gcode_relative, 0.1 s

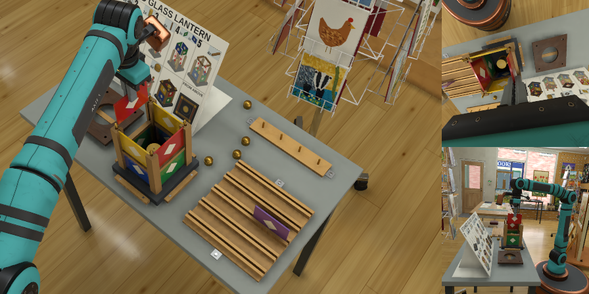R 563 217 261, 0 0 -100, 2 100 0, 3. Camera 78 -397 1172, 46 32 -83, 62 -78 4

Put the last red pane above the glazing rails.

G91 G1 X0.8 Y0.2 Z-2.0 A0.0 B0.0 C0.0 S0.2
